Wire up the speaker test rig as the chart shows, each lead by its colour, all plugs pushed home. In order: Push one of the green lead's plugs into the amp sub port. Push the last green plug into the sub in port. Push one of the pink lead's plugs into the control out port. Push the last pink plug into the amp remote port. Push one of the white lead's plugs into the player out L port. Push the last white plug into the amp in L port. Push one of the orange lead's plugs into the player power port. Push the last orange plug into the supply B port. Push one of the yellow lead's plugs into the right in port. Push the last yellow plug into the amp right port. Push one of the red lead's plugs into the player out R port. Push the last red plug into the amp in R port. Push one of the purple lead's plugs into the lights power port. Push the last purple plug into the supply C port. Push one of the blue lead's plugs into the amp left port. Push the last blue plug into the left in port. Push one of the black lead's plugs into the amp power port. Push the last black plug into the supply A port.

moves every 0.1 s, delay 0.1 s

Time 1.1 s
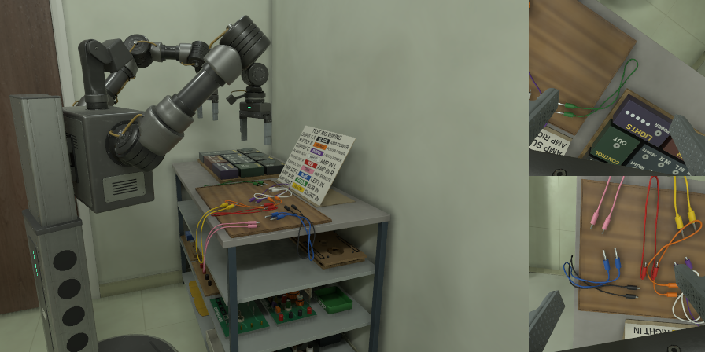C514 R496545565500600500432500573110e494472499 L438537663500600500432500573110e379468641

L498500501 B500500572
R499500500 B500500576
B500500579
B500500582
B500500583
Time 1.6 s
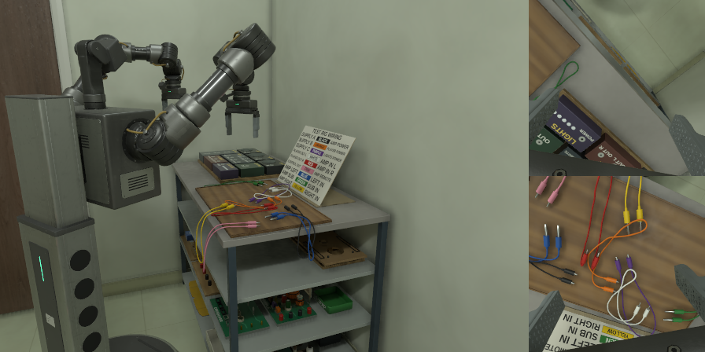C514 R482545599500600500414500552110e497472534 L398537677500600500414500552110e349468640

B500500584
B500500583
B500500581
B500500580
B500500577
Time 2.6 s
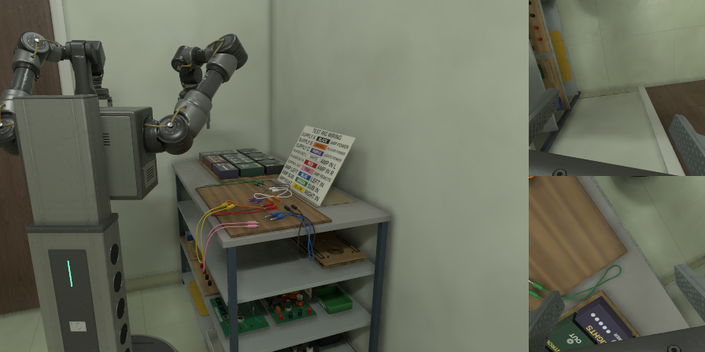C514 R426545649500600500400500497110e474471604 L314537670500600500400500497110e292468611

L502499500 B500500543
B500500535
R501500499 B500500527
R502500499 B500500519
L501500500 B500500511
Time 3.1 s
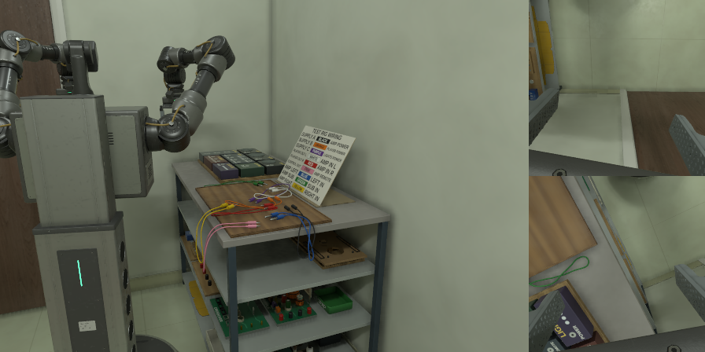C514 R410545656500600500401500483110e462471619 L296537661500600500401500483110e281468599

L502500500 B502500504
R501500500 B511500500
B523500499
L499502504 B536500499
B546500500
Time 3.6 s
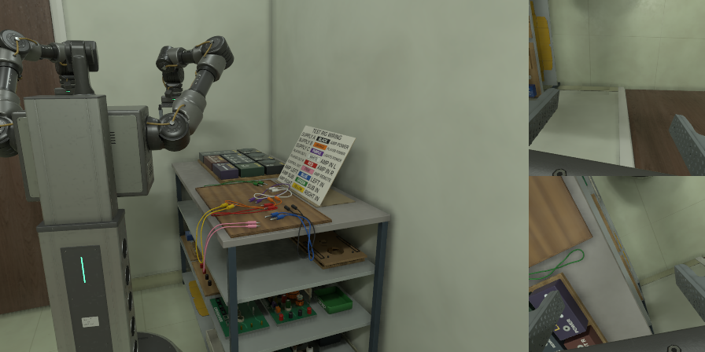C514 R408545662500600500402500482110e460472626 L294536666500600501402500482110e279468602

B555500500
B560500500
B563500500
B564500500
B562500500
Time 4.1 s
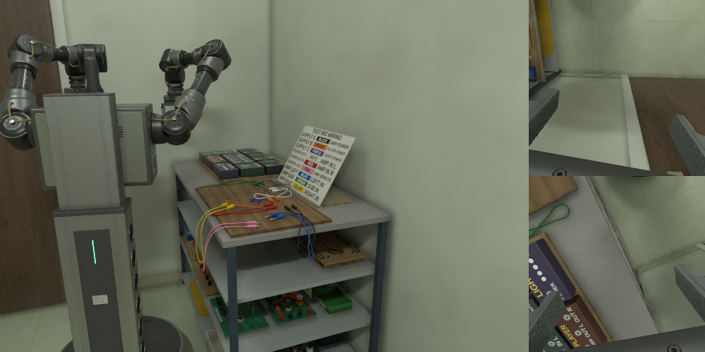C514 R402545693500600500402500482110e454472655 L288537697500600500402500482110e273468631

B557500500
B548500500
B539500500
B526500500
B514500500
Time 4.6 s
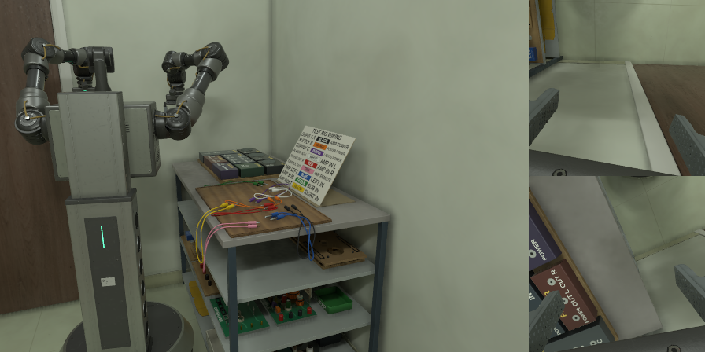C514 R397546720500600499402500482110e449472682 L283537724500600500402500482110e268468659

B504500498
B500500492
B499500483
B499500473
R502501501 L502501502 B500500465
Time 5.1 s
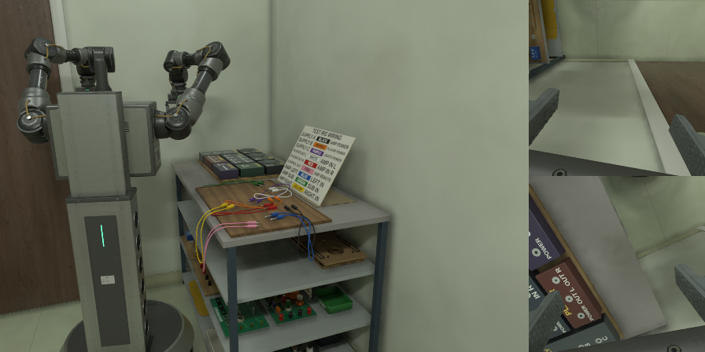C514 R401545719500600500401500485110e451472684 L287537727500600500401500485110e269468664

B500500458
B500500451
L501499499 B500500444
B500500439
R501500500 B500500433
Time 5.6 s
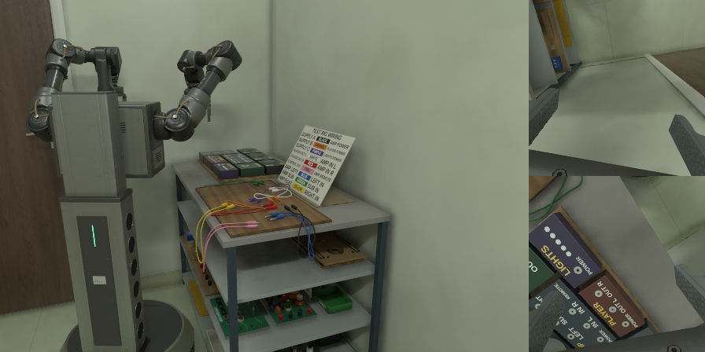C514 R422545710500600500400500503110e464472667 L312537738500600500400500503110e282468678

B500500427
R501500499 B500500424
L501499499 B500500420
B500500418
B500500417
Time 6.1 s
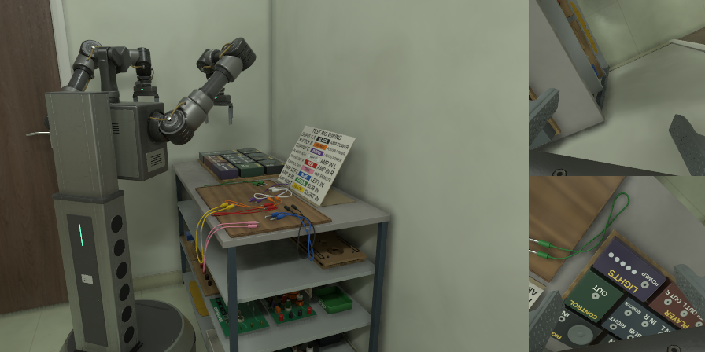C514 R452545687500600500405500531110e480472635 L354537745500600500405500531110e307468695

B500500418
B500500417
B500500418
B500500420
B500500424
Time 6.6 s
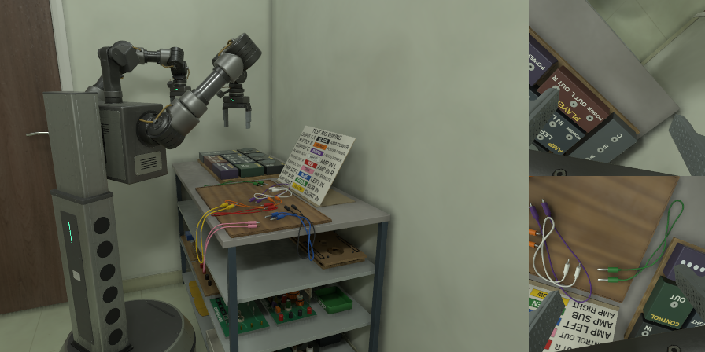C514 R475545653500600500419500558110e486472595 L400537739500600500419500559110e340468705

B500500428
B500500434
B500500440
B500500445
L499500501 B500500452
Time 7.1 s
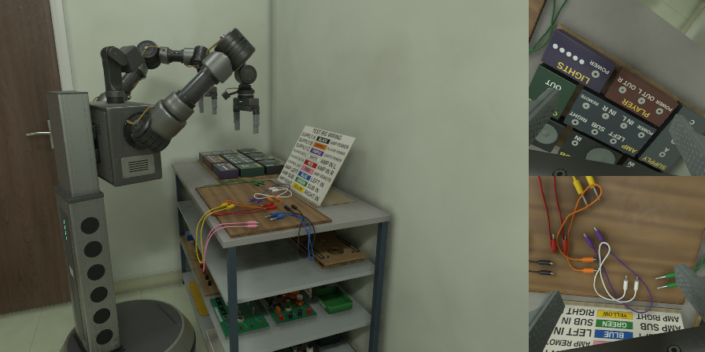C514 R486545622500600500436500577110e482472562 L434537724500600500436500577110e370468706

B500500460
B500500468
R499499502 L498500501 B500500476
B500500484
R500500502 B500500492
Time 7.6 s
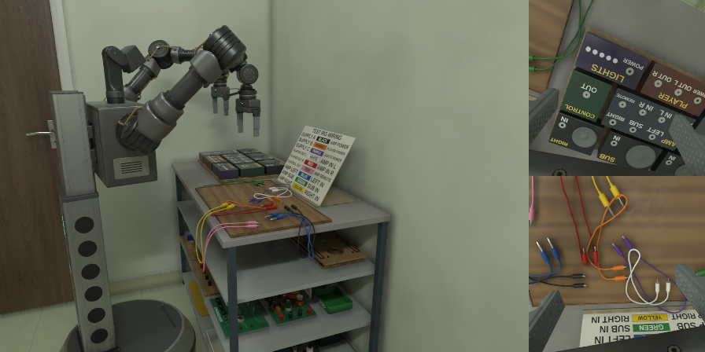C514 R488545605500600500446500584110e476472545 L450537713500600500446500584110e385468703

R500500501 L499500501
hold
L500500501
hold
hold
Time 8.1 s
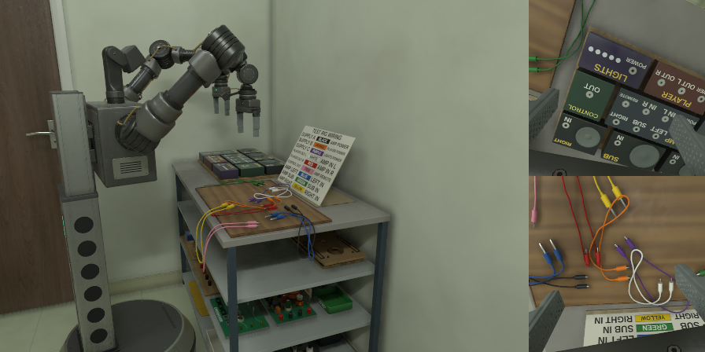C514 R488545605500600500447500585110e475472543 L450537712500600500447500585110e386468703

R502517520500485500485e500499520 L497512497488504491480e473511542
R504534541500469500471e505504541 L494524493476507482460e450532583
R503542556499461500500e511512553 L490530495469509477460
R503542560500460499460e511518555 L489529497468509476460
R505544555501460500472e508521556 L490525492468509476460
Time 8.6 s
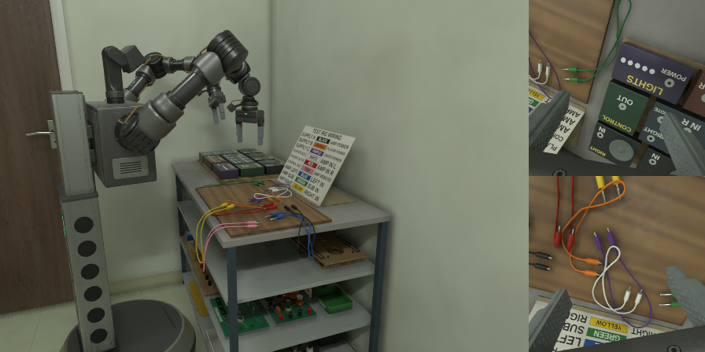C514 R489558622500600499417500555087e476474557 L448546710523592468461539584083e370479728

R506544549501460500472e504524556 L490522488468509476460
R506544550501460500500e501526558 L489522488468509476467
R505544554501460499485e501534556 L488522494469509477500
R505544556501459499500e499540555 L490514499479506484500
R506545554501459500485e495545555 L495506500491502492500
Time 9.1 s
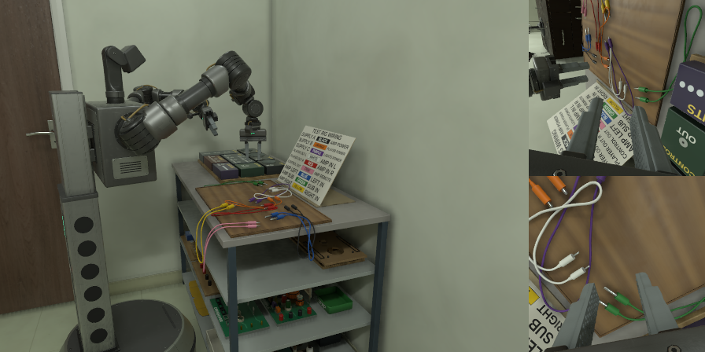C514 R491581649500600499401500487038e477487587 L443558706545548425499585553028e345517752

R506544552501459500500e490550556
R505542549501461499500e485554554
R502528534501475499500e488537534
R500512516501490499500
hold
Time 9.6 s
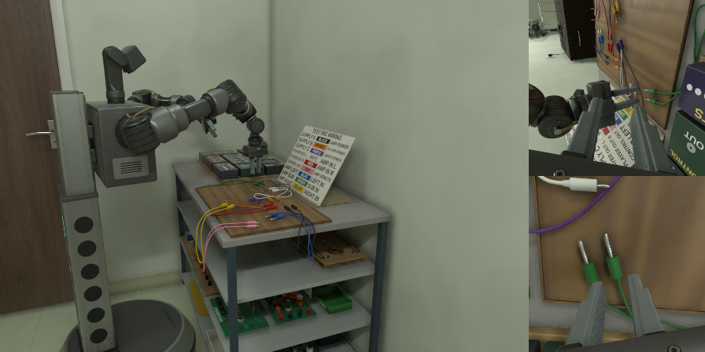C514 R492600672500600500425499434023e471511614 L442559706546543423503587550028e342522753

hold
hold
hold
hold
R501500500 L501500501
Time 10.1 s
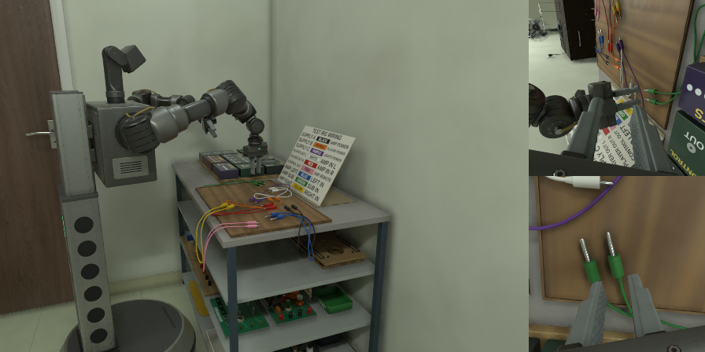C514 R492600672500600500425500433023e471511614 L442559705546543423503586550028e342522753

hold
L500500499
hold
hold
R503513496e506513499
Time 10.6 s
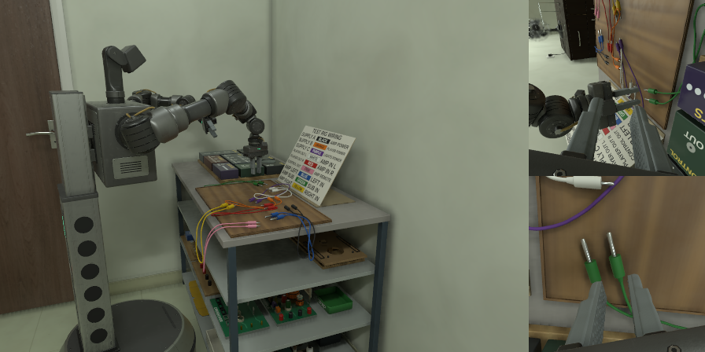C514 R493600672500600500425500433023e471511614 L442559705546543423503586550028e342522753

R507525491e511523497
R507528491499500501500e509522497
R505523495e504513499
R500517499e502512501
R499513499e502510500
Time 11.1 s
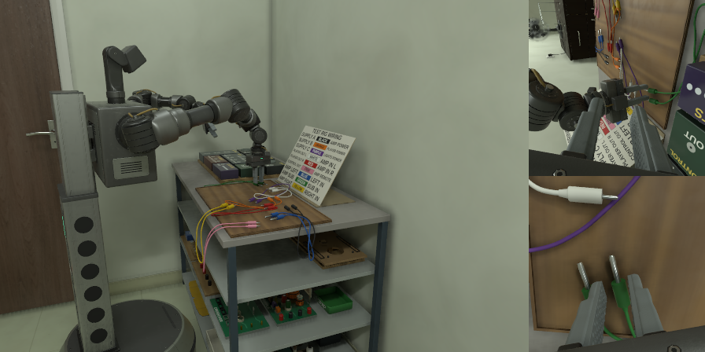C514 R495611669500600499425499433023e474519613 L443559705546543423503586550028e342522753

R500507500 L500500500
hold
hold
R499500500500500500497
hold
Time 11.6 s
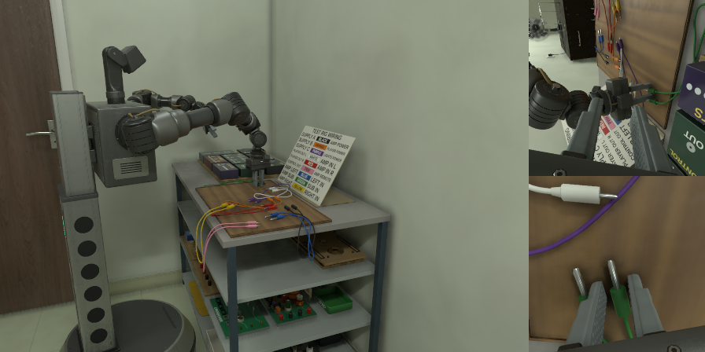C514 R495614669500600499425499433023e474522614 L443559705546543423503586550028e342523753

R500500500500499500477
hold
hold
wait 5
R499499498
hold
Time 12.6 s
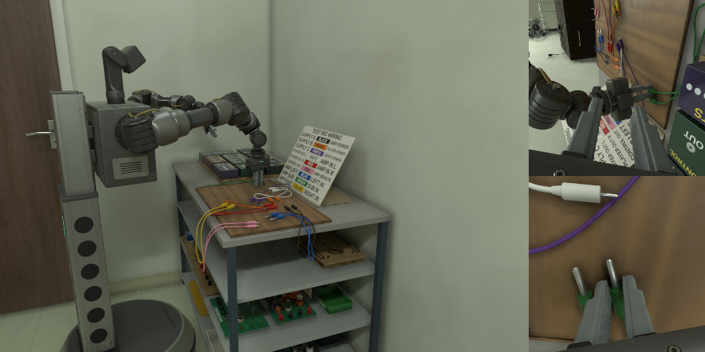C514 R495614669500600499426499433013e474522614 L442559705546543423503586550028e342523753

hold
hold
R499480500501501500500 L502490481
R497459501502502500500 L505481463499500501500
R488447502505507500500 L509486456
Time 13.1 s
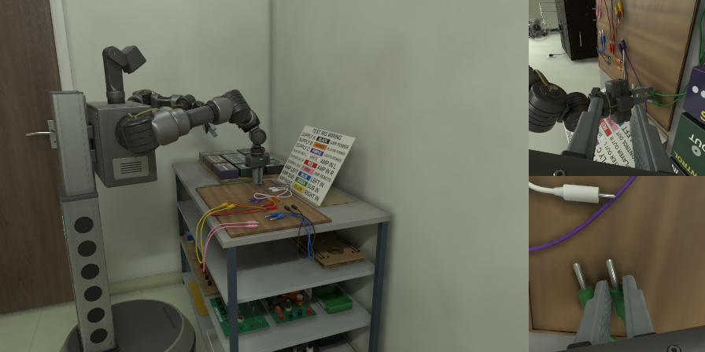C514 R495609669500600500425500434013e475520612 L443556701546543422503587550028e342522753

R477447503509514501500 L512499459
R469447505512518502500e513466464 L516510463e526501496
R466448506514520503500e511470465 L516515469
R460451504515521503500 L510511481
R455458500516521504500 L503504493
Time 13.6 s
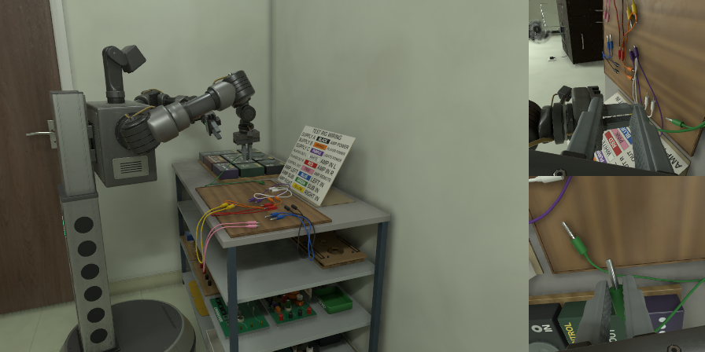C514 R481581671500598519410509458013e480502598 L451558682546543422502587549028e354522752

R448471493516521505500
R445481491516521506500
R457481507517522508500e504499490
R474477525517521510500e498498503
R487483524511513507500
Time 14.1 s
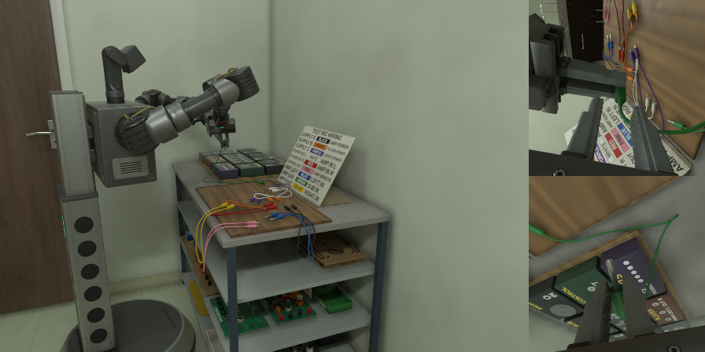C514 R457567670503588547400505498013e485498585 L451559681546543422502587549028e355523752

R495494511505505503500
hold
hold
hold
R500500500
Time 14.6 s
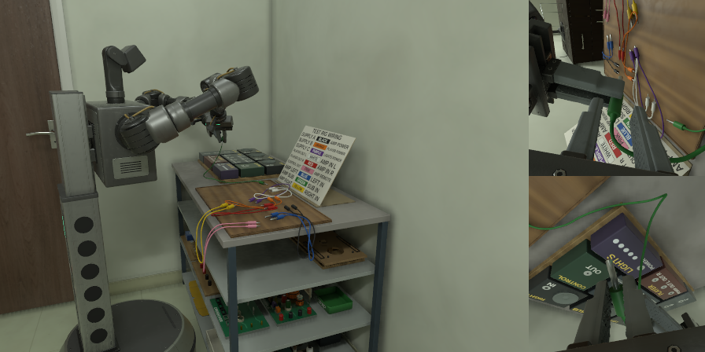C514 R455564675503585553400500506013e484498587 L451559681546543422502587549028e355522752

hold
hold
R500500500 L500499499
hold
hold
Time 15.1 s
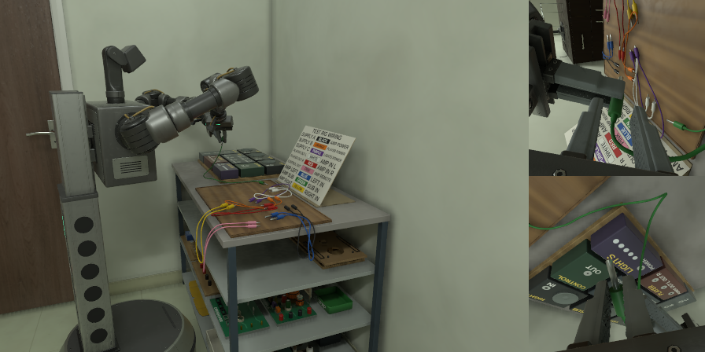C514 R455564675503585552400500506013e484498587 L451558681546543422502587549028e355522752

hold
R500500500498499500500 L506503495
R500499500496499500500 L513506490501501500500
L513506490
L508503494
L503501497
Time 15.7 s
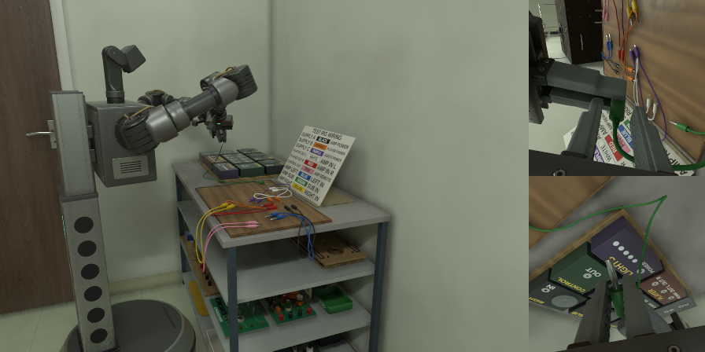C514 R455564675503587549400500505013e483497588 L455560679545544422503587550028e361523751

hold
hold
L500500500500500499491
R500500500
L500500500500500500500
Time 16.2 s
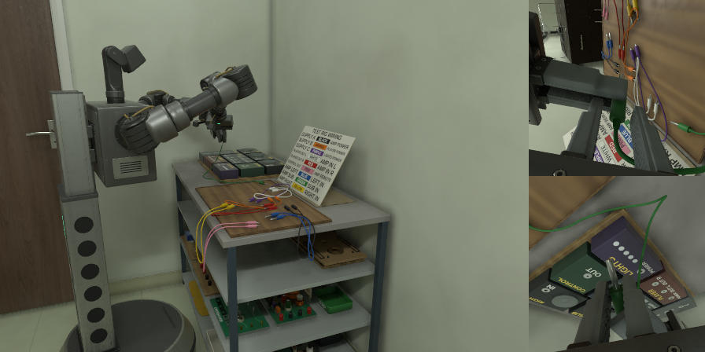C514 R455564675503587549400500505013e483497588 L456561678545543422503587550028e362523751

hold
hold
L500500499500500500481
hold
hold
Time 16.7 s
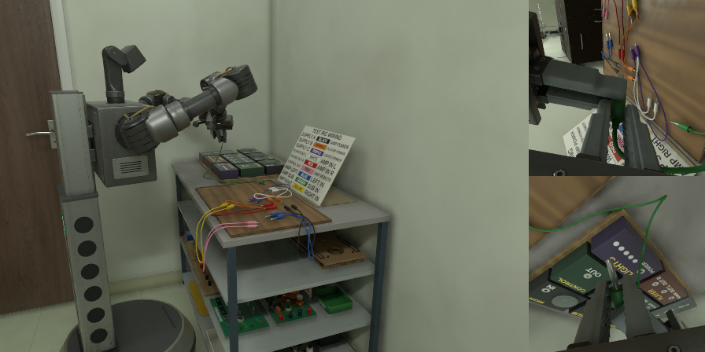C514 R455564675503587549400500505013e483497588 L456561678545543422503587550014e362523751

hold
hold
hold
R500500501500500500515
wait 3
R500493495 L500496507
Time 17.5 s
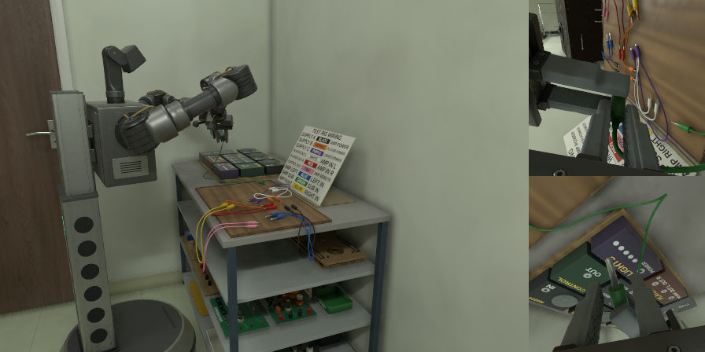C514 R455564675503587549400500505028e483497588 L456561678545543422503587550014e362523750

R500481488 L501489519
R508487488497495499500 L501487521
R523511494491487497500 L501492512
R537533501487481496497
R542542504486479496500
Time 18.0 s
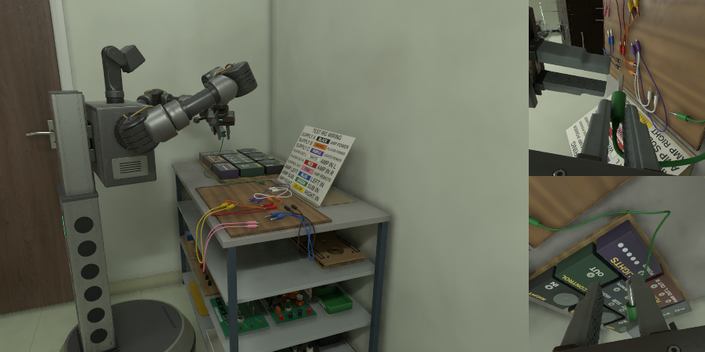C514 R459561672501589545400503497028e484495585 L456557684546543422503586550014e359522751

R542543504486479496500e494514525
R540541504487480495500e489512531
R540540504487480494500e484514538
R542542503486479494500e479519546
R542542503486479495500e473525551
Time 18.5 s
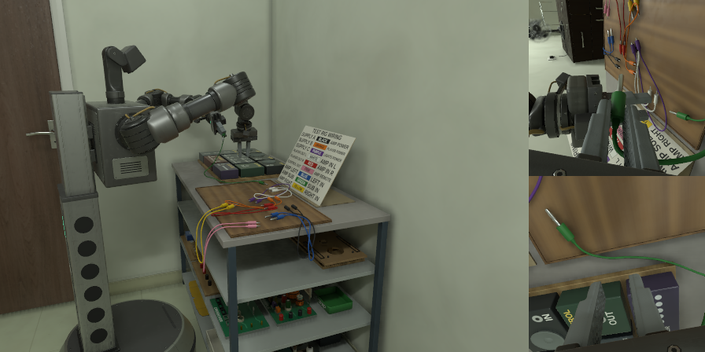C514 R481583675496598520409505459025e480504599 L456557684545543422503586550014e359522751

R542542503486480495497e465535557
R534532504489484495500
R517514504495491497500
hold
hold
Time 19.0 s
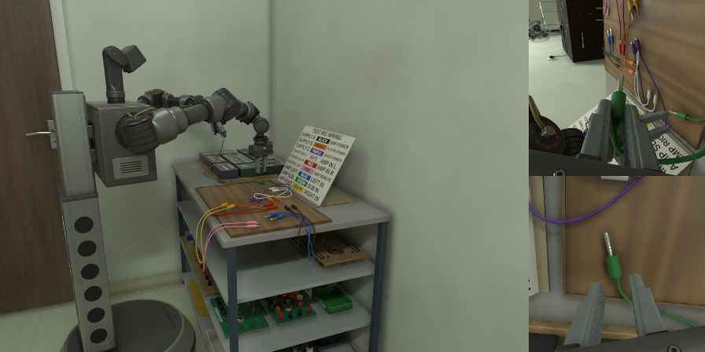C514 R498600677499600500426499433025e465519622 L456557685545543422503587550014e359522751

hold
hold
hold
R504513496500501499500
R508525492500502499500
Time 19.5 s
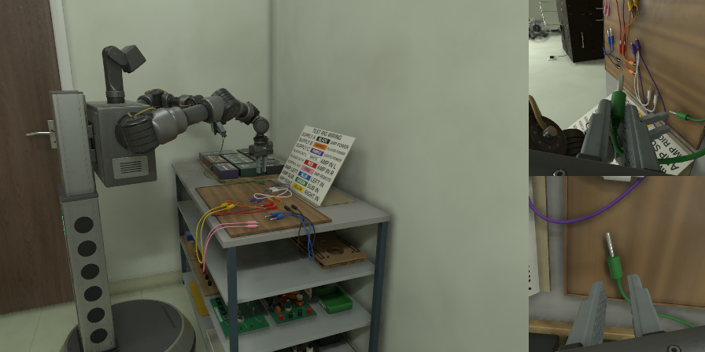C514 R499600677500600500426500433022e465519622 L456557685545543422503587550014e359522751

R508528492 L500500499
R506523496
R502518499
R500513500
R499507500
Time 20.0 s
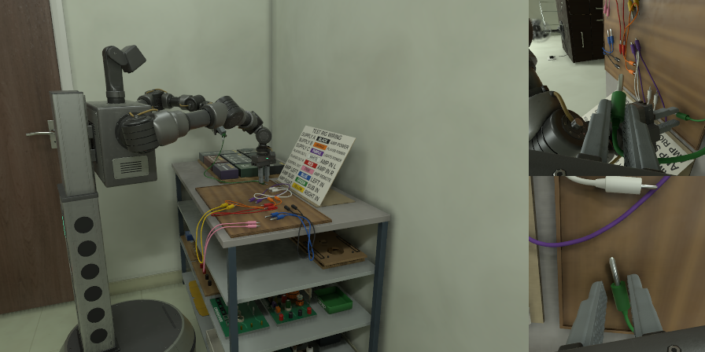C514 R502612674501600500425500434022e468526621 L456557684545543422503587550014e359522751

hold
hold
R500500500500501500497
hold
R500500500500500500500
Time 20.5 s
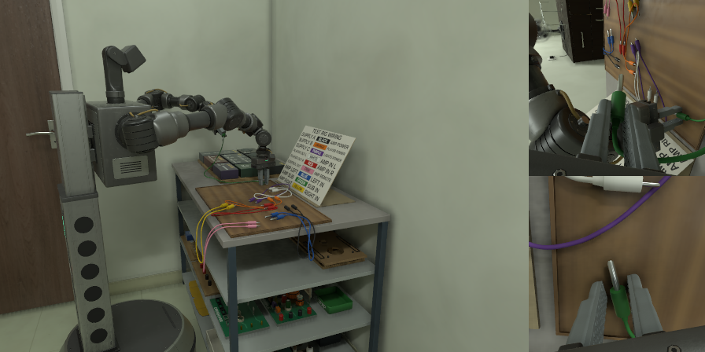C514 R502614675501600500424501435022e468528621 L456557684545543422503587550014e359522751

hold
R500499499500500500481
hold
R500500500
hold
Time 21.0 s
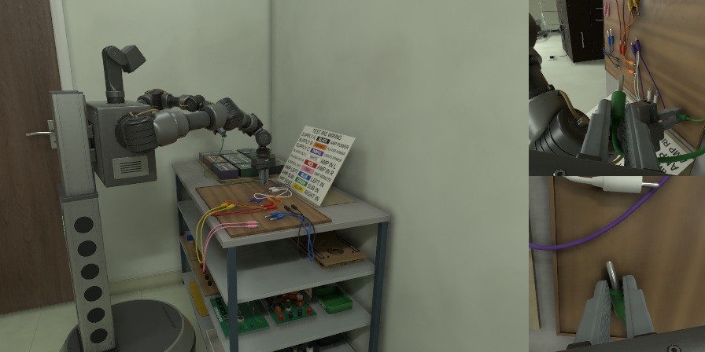C514 R502614674501600500424501435014e468528621 L456557684545543422503587550014e359522751

hold
hold
R498478500501500500500 L508503524515504496500
R495456500502502500500 L516506550530509492500e515456485
R484444499505508501500 L519505562538511490500e519445478
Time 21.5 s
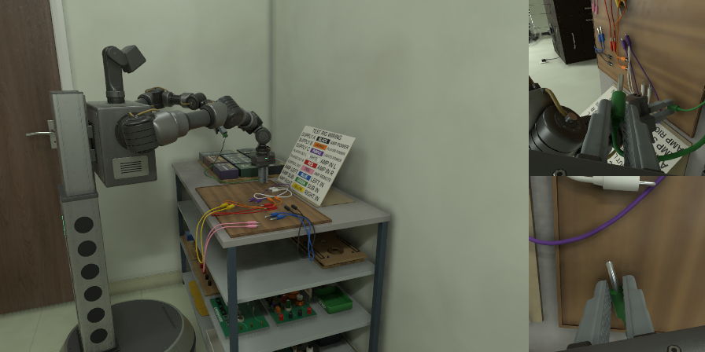C514 R501608675501600501424501435014e468526621 L458558691544552427508579561014e360519750

R470444499509514502500 L519504563539511490500e521449475
R461442501513518502500e524455452 L520503565539511491500e521455473
R457444501514519502500e520463453 L521503565538509491500e521467475
R452452498515520503500e518474455 L521502566534505493500e519481481
R447459493515521505500e517483457 L521502567528499495500e518494488
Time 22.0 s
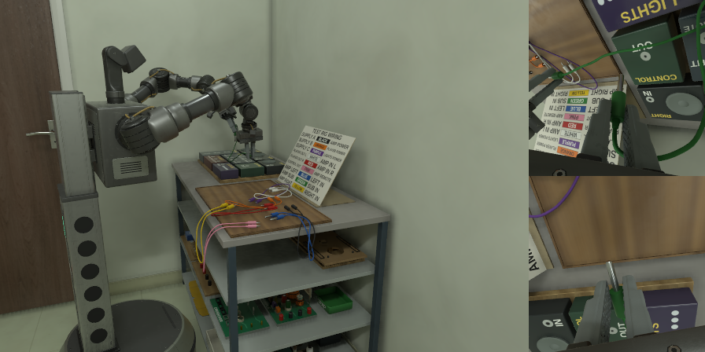C514 R484580674502598520409510459014e478503602 L468560724544583465531523592014e371496739

R442473486515520506500e517493461 L521502565518489497500
R442485484515519507500e514500470 L521505561510480499500
R453483501516520508500 L517517553505475500500e518521500
R468477521516520509500 L513530541502473500500e515529505
R484483522510513507500 L506543525501476500500e508529508
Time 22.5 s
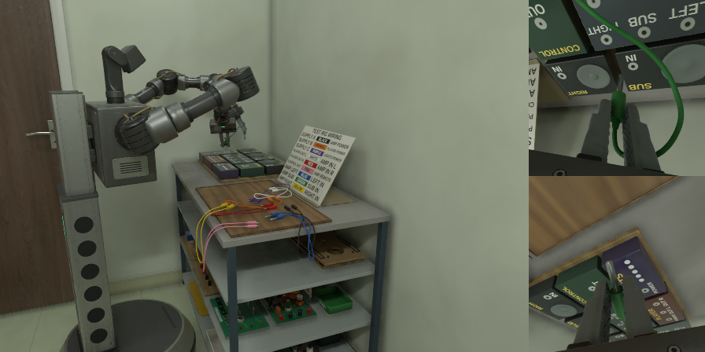C514 R458566670503589546400505497014e485498586 L476564754549587497505500600014e381499735

R493494511 L502548513500481499500e504525508
L500548504500487499500
R500500498501500500500 L500542500500493500500
L500527499501497500500
R500500500
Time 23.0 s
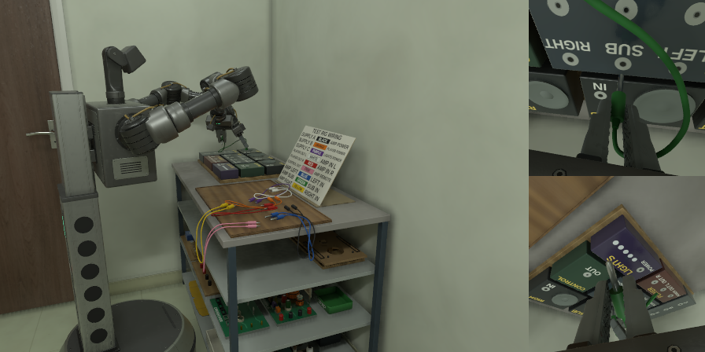C514 R455564675503586551400500506014e484498587 L477587759548587510479500598014e384512739

hold
hold
hold
hold
hold
L500500499
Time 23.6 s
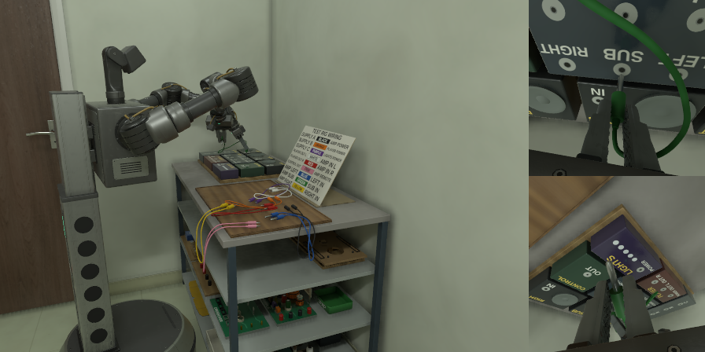C514 R455564675503586551400500506014e484498587 L477588759549587511479500598014e384514739

hold
hold
hold
hold
L500502500499500500500
L500504500499500501500
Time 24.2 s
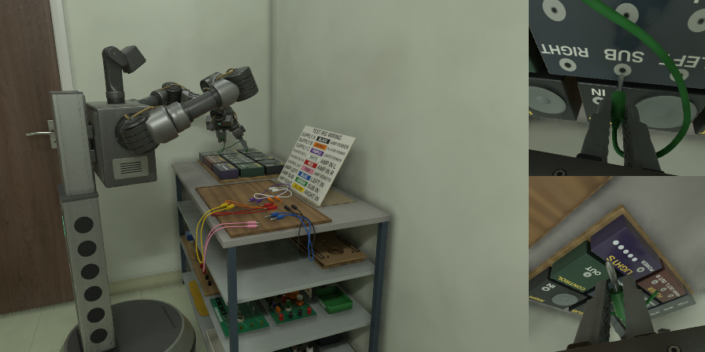C514 R455564675503586551400500506014e484498587 L477588759549587511479500598014e384514739

L500506500
L500507500
L500505500
hold
hold
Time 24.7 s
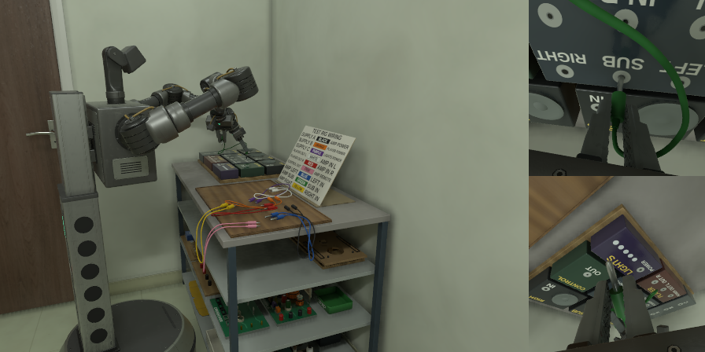C514 R455564675503586551400500506014e484498587 L477591759548587510479500598014e385516739

hold
L500507500
L500515500
L500520500
L500523500
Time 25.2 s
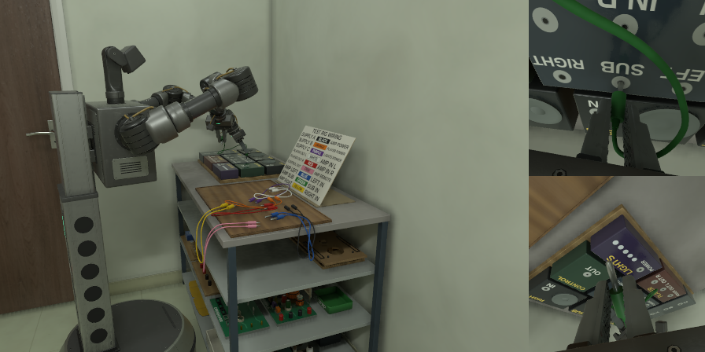C514 R455563675503586551400500506014e484498587 L477594759548587510479500598014e385517740

L500520500
L500520500
L500513500
L499510500
L500504500
L500499500
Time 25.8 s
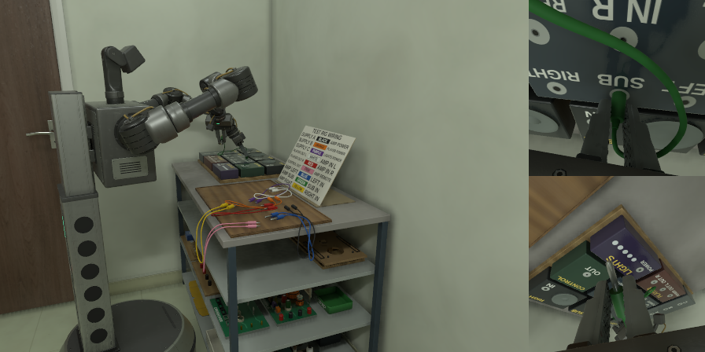C514 R455563674503586551400500505014e484498587 L477597759549586511479500598014e385520740

L500497500
hold
hold
L500497500500500500510
L500497500500500500508e501496499
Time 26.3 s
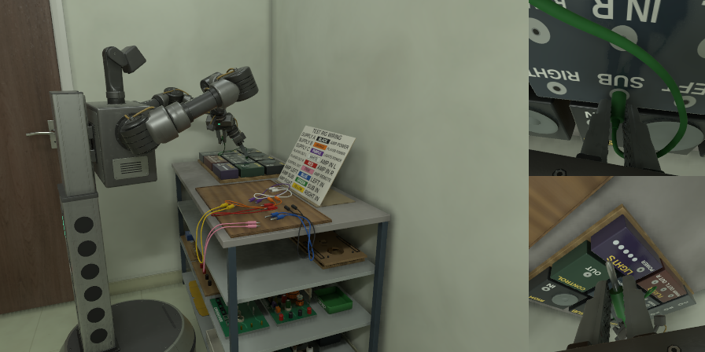C514 R455564675503586551400500506014e484498587 L478597759548587510479500598014e385520740

Le500495499
hold
L497499499
L489487498
L481472497
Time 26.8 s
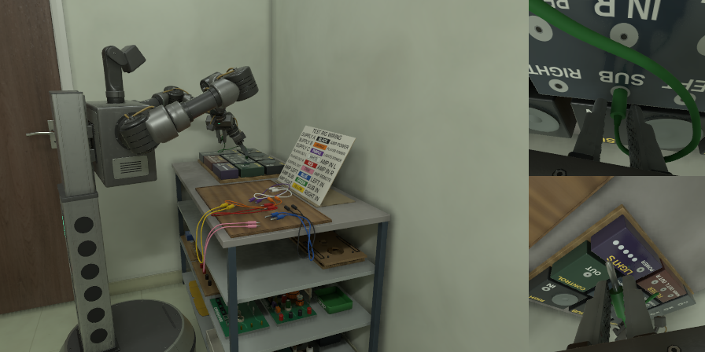C514 R455564675503586551400500506014e484498587 L477596759548587510479500598022e385519740

L476460496
L474456495500500500505e472470505
L474449494
L475443491498500501500
L475446477490502500500
